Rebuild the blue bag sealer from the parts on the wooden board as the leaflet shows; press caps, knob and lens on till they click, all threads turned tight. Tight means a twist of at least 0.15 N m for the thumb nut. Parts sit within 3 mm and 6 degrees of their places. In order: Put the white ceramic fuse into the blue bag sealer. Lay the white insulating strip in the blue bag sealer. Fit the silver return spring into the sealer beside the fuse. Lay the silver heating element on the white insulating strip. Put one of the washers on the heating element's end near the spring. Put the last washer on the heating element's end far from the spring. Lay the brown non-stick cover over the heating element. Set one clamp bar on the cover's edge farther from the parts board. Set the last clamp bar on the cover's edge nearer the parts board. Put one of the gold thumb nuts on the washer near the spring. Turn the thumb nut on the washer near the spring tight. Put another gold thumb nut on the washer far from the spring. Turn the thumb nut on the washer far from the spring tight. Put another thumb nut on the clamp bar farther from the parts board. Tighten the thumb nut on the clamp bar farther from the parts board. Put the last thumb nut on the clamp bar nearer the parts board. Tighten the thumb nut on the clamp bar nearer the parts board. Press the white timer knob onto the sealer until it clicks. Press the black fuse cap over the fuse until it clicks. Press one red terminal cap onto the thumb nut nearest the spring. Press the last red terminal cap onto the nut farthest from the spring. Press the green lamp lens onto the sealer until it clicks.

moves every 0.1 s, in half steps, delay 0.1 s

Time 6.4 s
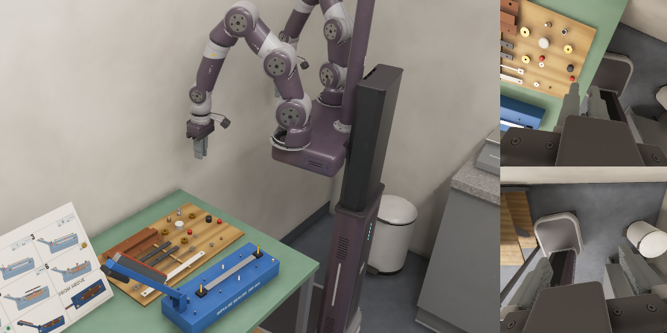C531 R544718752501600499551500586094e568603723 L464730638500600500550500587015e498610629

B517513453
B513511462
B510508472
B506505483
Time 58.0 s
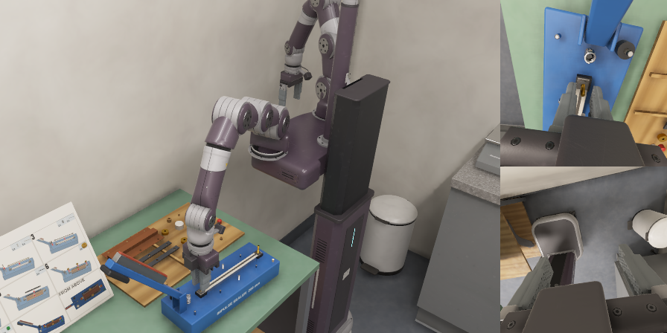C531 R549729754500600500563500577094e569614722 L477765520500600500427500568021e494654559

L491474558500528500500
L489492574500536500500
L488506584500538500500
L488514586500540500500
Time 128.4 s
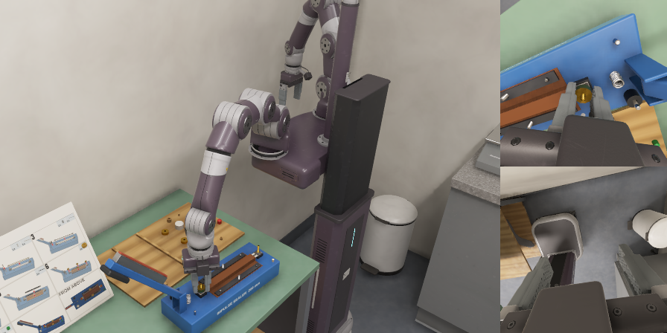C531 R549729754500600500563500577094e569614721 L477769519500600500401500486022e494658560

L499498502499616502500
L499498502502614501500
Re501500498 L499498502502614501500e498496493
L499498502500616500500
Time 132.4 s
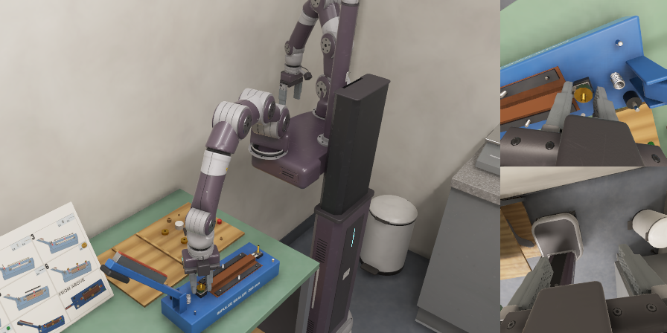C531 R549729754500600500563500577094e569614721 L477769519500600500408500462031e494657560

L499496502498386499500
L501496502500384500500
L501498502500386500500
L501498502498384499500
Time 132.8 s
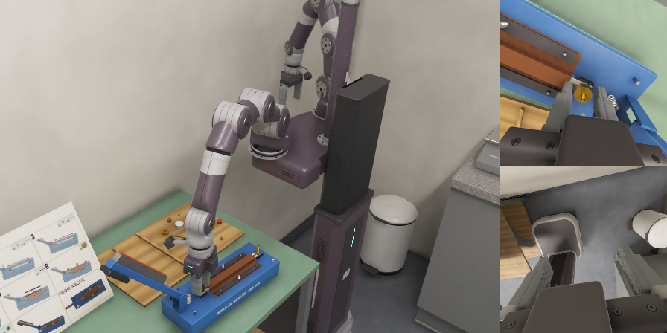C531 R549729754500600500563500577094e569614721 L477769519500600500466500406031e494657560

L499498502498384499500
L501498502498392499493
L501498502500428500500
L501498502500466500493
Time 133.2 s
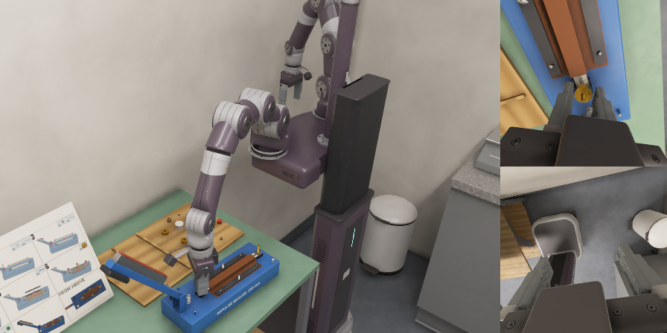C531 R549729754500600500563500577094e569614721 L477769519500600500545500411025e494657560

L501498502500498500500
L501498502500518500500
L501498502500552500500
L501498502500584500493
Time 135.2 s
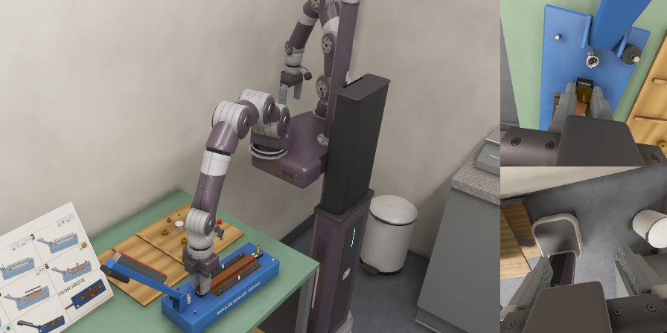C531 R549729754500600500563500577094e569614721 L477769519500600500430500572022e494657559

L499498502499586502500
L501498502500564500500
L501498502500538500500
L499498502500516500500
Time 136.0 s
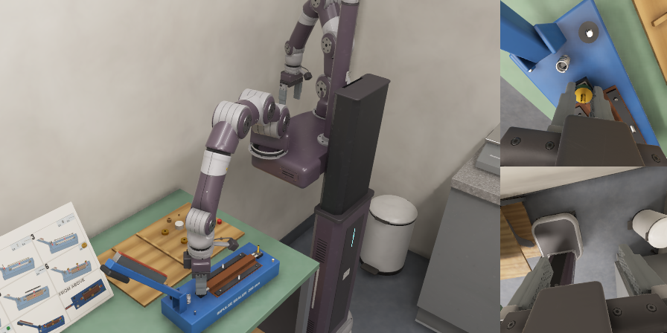C531 R549729754500600500563500577094e569614721 L477769519500600500489500599023e494657559

hold
L499498502500524500500
L499498502500544500500
L499498502500536500500
L501498502
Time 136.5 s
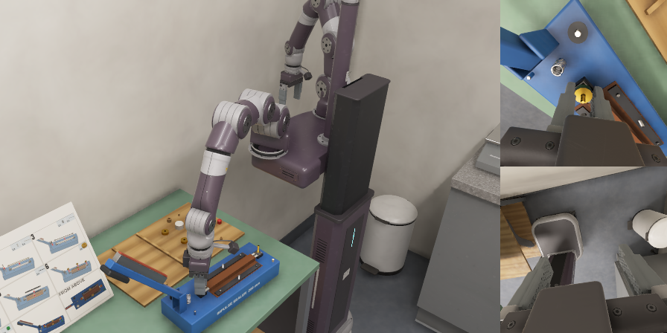C531 R549729754500600500563500577094e569614721 L477769519500600500508500600024e494657559

hold
hold
L501498502500524500500
L501498502500544500500
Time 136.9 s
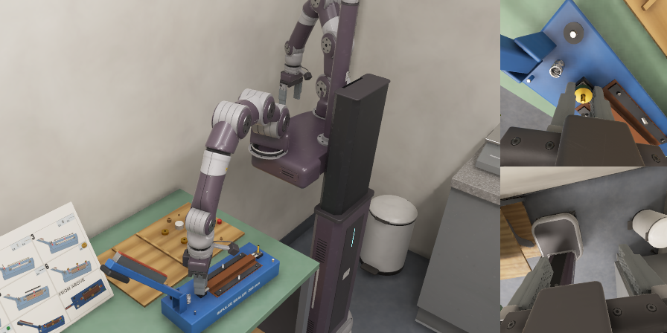C531 R549729754500600500563500577094e569614721 L477769519500600500512500599024e494657559

L501498502500534500500
L499498502500512500500
hold
hold
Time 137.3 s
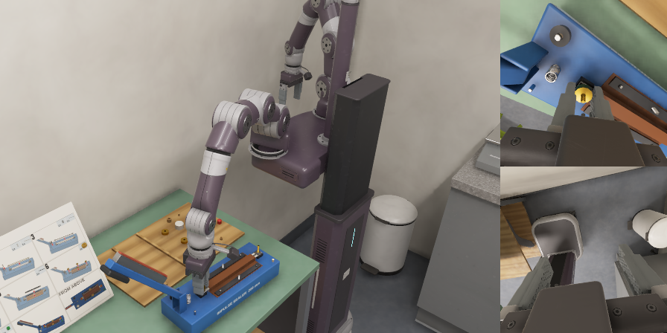C531 R549729754500600500563500577094e569614721 L477769519500600500531500595023e494657559

L499498502500524500500
L499498502500544500500
L501498502500534500500
hold
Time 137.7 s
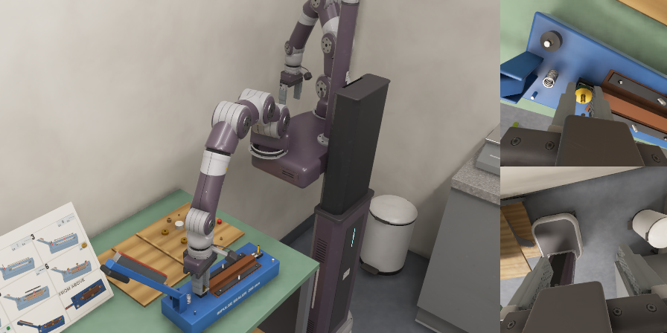C531 R549729754500600500563500577094e569614721 L477769519500600500548500588023e494657559

hold
L501498502500502500504
hold
L501498502500514500500
L501498502500536500500
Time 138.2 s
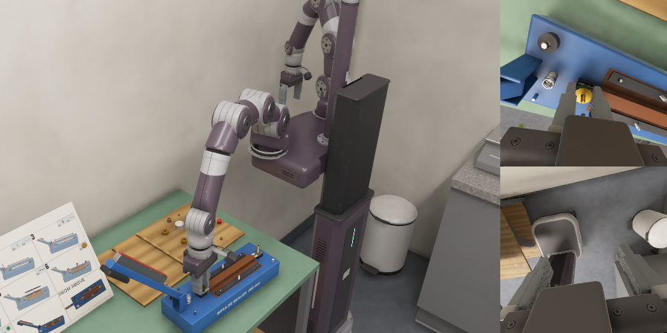C531 R549729754500600500563500577094e569614721 L477769519500600500550500587022e494657559

L501498502500542500500
hold
L501498502500510500504
hold
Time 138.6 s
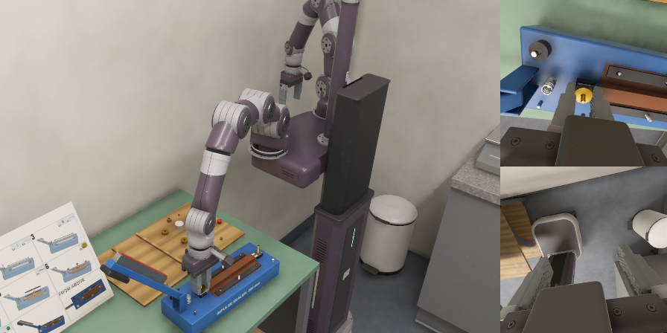C531 R549729754500600500563500577094e569614721 L477769519500600500566500575023e494657559

hold
hold
hold
L499498502500500500510
L499498502500500500507
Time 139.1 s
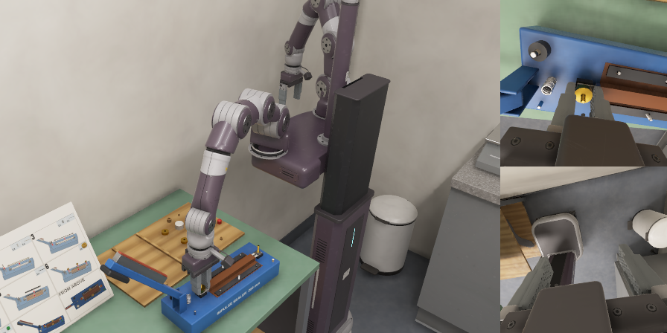C531 R549729754500600500563500577094e569614721 L477769519500600500567500574033e494657559

hold
hold
L502486501
L501464502
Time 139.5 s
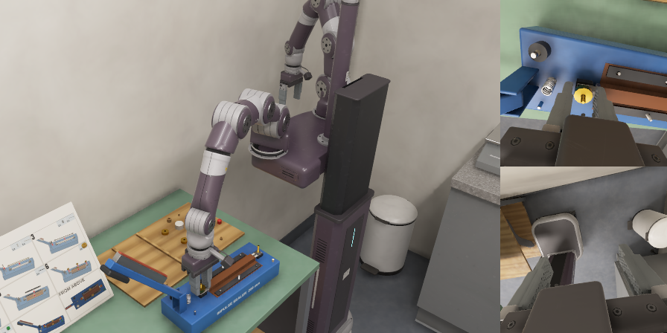C531 R549729754500600500563500577094e569614721 L477769519500600500567500574031e494657559

L498454514500496500500
L491462535500486500500
L482476559500476500503
L479490581502468501500
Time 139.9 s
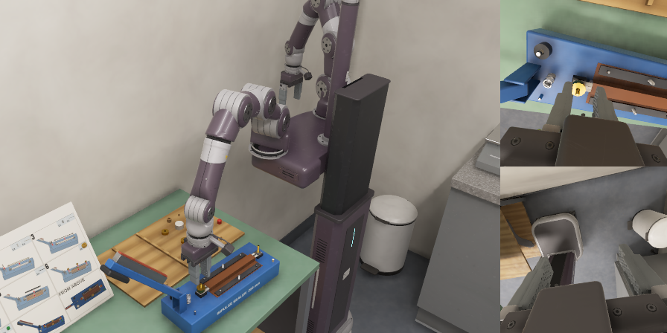C531 R550729754500600500563500577094e569614721 L475761524500600499562501579031e494650563

L480502592502464501500
L484508595500462500500
L486510593500462500500
L488512592502462501500
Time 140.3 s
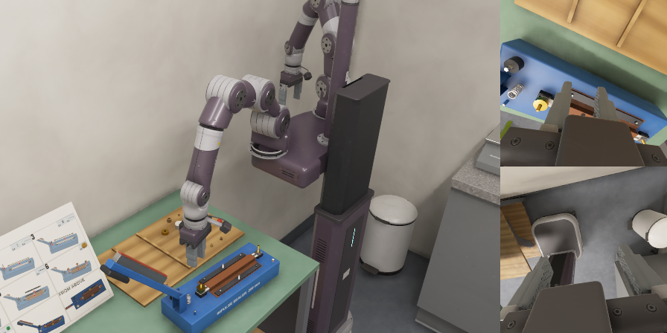C531 R549729754501600500563500577094e569614721 L471762542500600499539501592034e490644571

L490514594502460501500
L490516594502460501500
L488514592500462500500
L486514592500462500500
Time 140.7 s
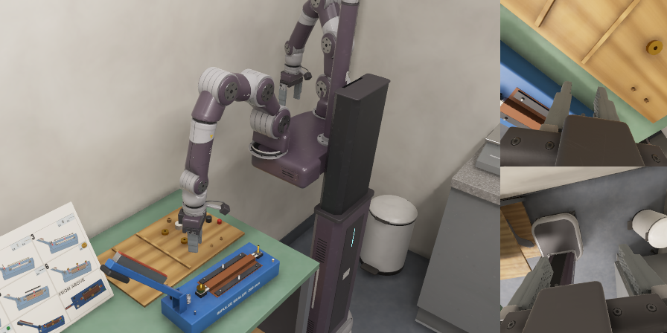C531 R549729754500600500563500577094e569614721 L468765562500600500512500599034e484642578

L488514594502460501500
L488514594502460501500
L488514594502462501500
L488514592500462500500
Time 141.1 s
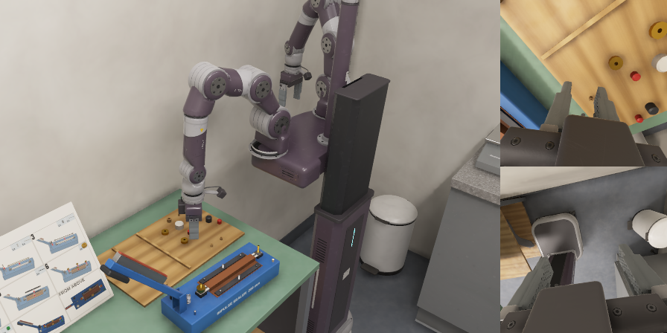C531 R549729754501600500563500577094e569614721 L465768581500600500484500599034e477642588

L488514592500460500500
L487514590500460500500
L485512591500462500500
L486510592502462501500
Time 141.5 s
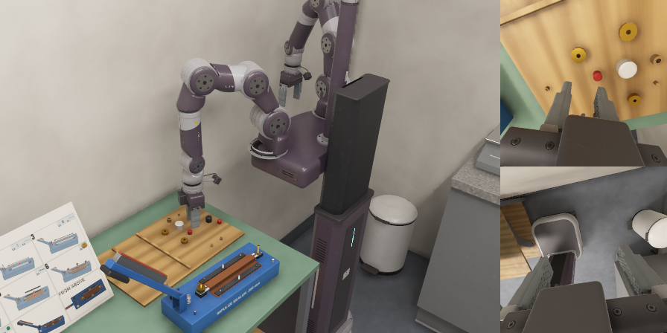C531 R549729754501600500563500577094e569614721 L463772600500600499456501590034e469645601

L485510589502462501500
L486512587502462501500
L486512579502466501500e495514567
L488508563501472502500e502510554
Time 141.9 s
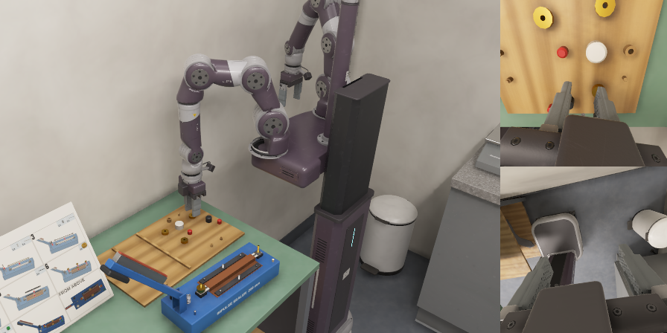C531 R549729754501600500563500577094e569614721 L460775621501600499431502573034e467649622

L493504542501484502500e504508532
L495500519502494501500
Le477498500
Le480498497
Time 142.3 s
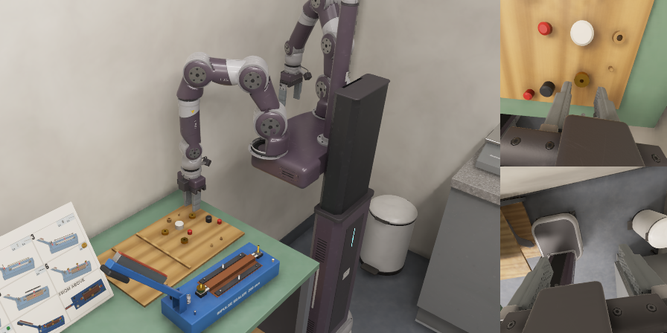C531 R549729755500600499563500577094e569614721 L459776626500600499426501568034e467649627

Le482498497
Le480498499
Le480498499
L502500499
Le480498499
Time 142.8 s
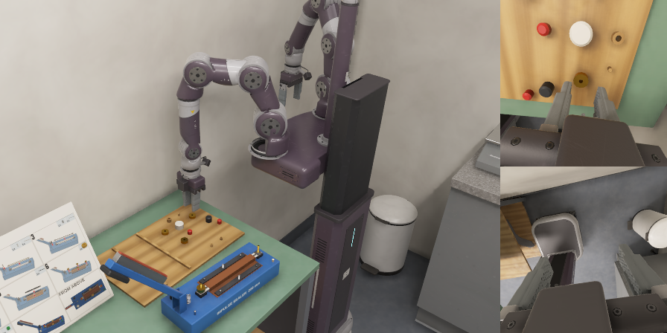C531 R549729754500600499563500577094e569614721 L459776626500600499426501568034e467649626

Le478498498
Le478498498
Le478498498
L502498499
hold
L502500499
L503514497
L503528495
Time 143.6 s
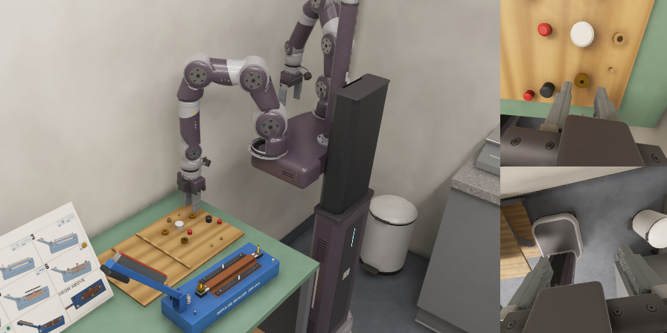C531 R549729754500600499563500577094e569614721 L459777626500600499426501568034e467650626

L503534495
L503532497
L502524499
L502518501
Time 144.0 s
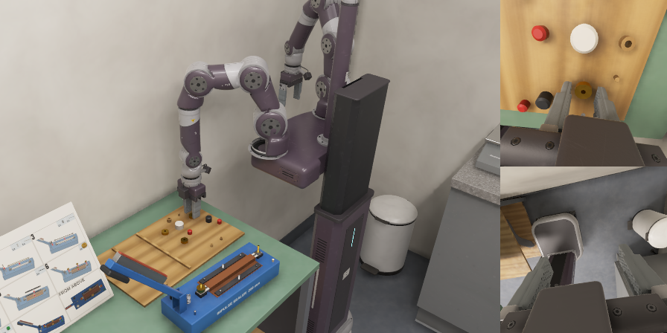C531 R549729754500600499563500577094e569614721 L460784625500600499426501568034e467657625

hold
hold
hold
L502500499502498501495
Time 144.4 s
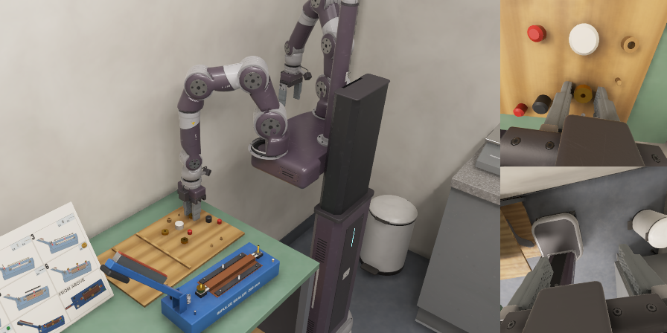C531 R549729754500600499563500577094e569614721 L460786625500600499426501568034e467659625

hold
L500498500500500500495
hold
L500498500500500500495
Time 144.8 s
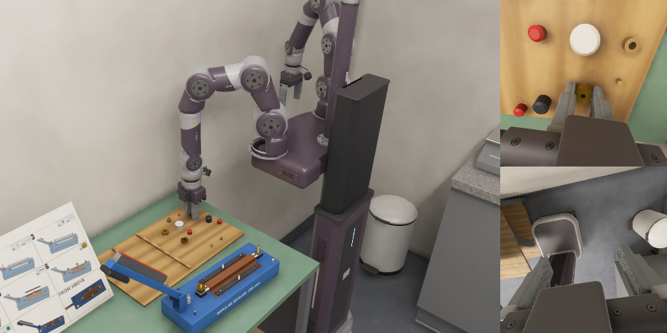C531 R549729754500600499563500577094e569614721 L460786625500600500426500567024e468659625

hold
L502498499
hold
L502498501499500502495
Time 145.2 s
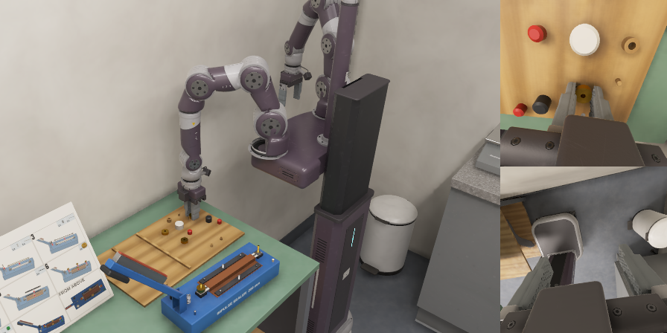C531 R549729754500600499563500577094e569614721 L460786625500600500426500567023e468659625

hold
L502498501500500500500
hold
hold
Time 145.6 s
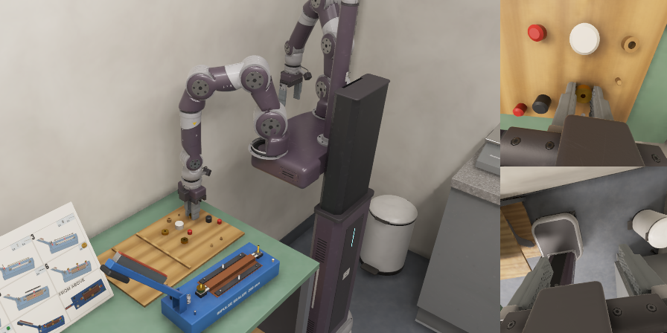C531 R549729754500600499563500577094e569614721 L460786625500600500426500567022e469659625

L503482490500498500500
L507466481500496500500
L517460457500488500500
L526464430500482500500
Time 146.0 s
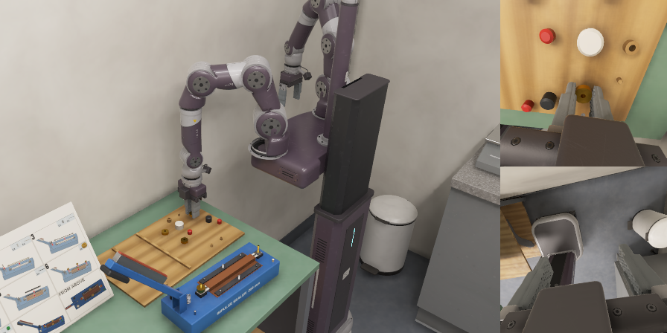C531 R549729755501600499563500577094e569614721 L461780621500600500423500564022e470653621

L533466412500478500500
L539468407498474499500
L543468406498474499500
L547470409498474499500
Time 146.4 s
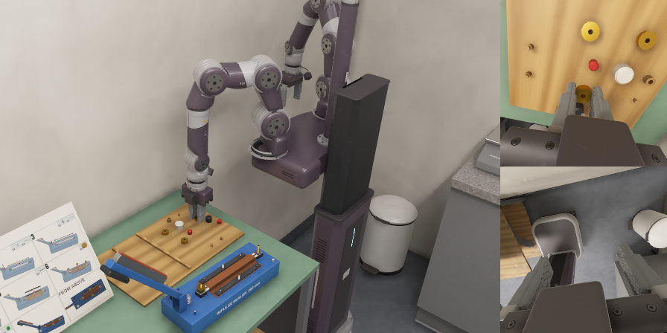C531 R549729754500600499563500577094e569614721 L467774604500600501414499552022e476648610

L554470413498474499500
L561472417499474498500
L570472423499474498500
L576474429498472499500
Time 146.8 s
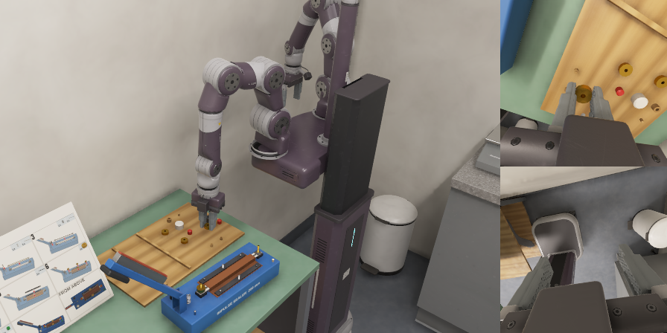C531 R549729754500600499563500577094e569614721 L478767586500600501406499535022e486642595

L583474437498472499500
L588474447499474498500
Re501500498 L593476452499474498500e558472437
Re501500496 L592478458499474498500e561476441
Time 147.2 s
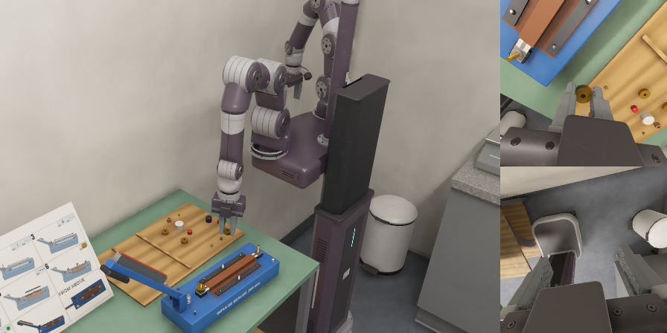C531 R549729754500600499563500577094e569614721 L495761572499600500401499516022e499635584

L588480463498474499500
L578482469500478500500
L564486477500482500500
L545490485501488498500
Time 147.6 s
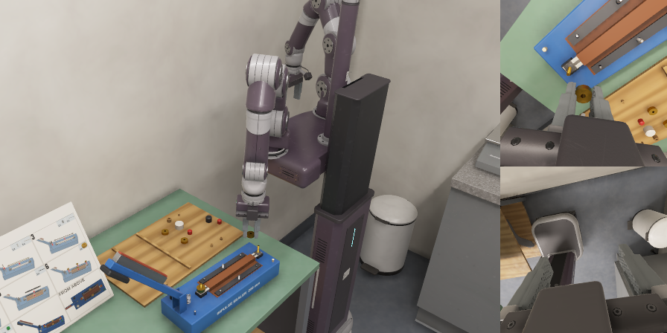C531 R550729754500600499563500577094e569615721 L514756564499600500400499498022e516630578

L524496494
L507498498
hold
hold
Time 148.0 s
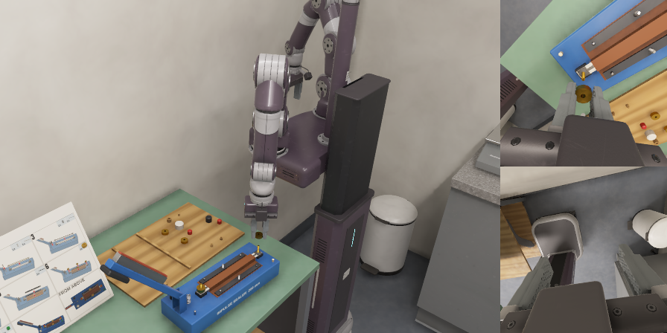C531 R550729754500600500563500577094e569615721 L517755563500600500400500496022e518629577

L502512499
L503526497
L502528499
Re499500502 L500520500e501520496
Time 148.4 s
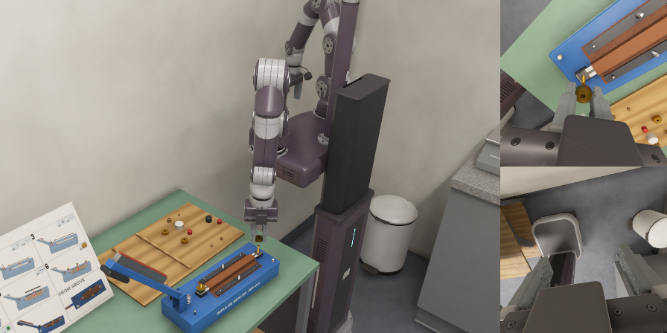C531 R550729754500600499563500577094e569615721 L517759562500600500400500496022e518632575

L500514500e500516500
Re499500502 L499510502e499512502
L500508500e499510498
Re499500502 L500506500e501508502
